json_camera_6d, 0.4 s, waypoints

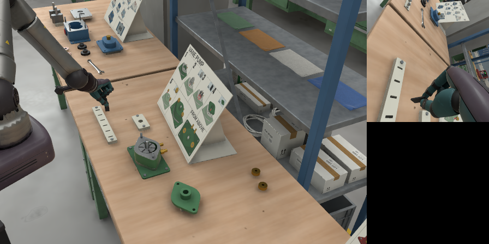R -307 -77 1519, 36 70 62, -4 -65 76, 0, tips 15 39 125, 17 54 126, 6 43 69, -10 41 61, -21 40 56. Base. Camera 927, 1 -81 -59
{"arm": {"position": [-0.307, -0.077, 1.519], "rotation": [-0.933, 0.294, 0.207, -0.037, -0.651, 0.758], "gripper": 0.000, "thumb": [0.015, 0.039, 0.125], "index": [0.017, 0.054, 0.126], "middle": [0.006, 0.043, 0.069], "ring": [-0.010, 0.041, 0.061], "little": [-0.021, 0.040, 0.056]}, "base": [0.000, 0.000, 0.000]}

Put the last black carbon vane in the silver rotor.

{"arm": {"position": [-0.235, -0.044, 1.434], "rotation": [-0.807, 0.064, 0.586, 0.446, -0.584, 0.678], "gripper": 0.000, "thumb": [0.016, 0.046, 0.123], "index": [0.018, 0.047, 0.124], "middle": [0.006, 0.043, 0.069], "ring": [-0.010, 0.041, 0.061], "little": [-0.021, 0.040, 0.056]}, "base": [0.000, 0.000, 0.000]}
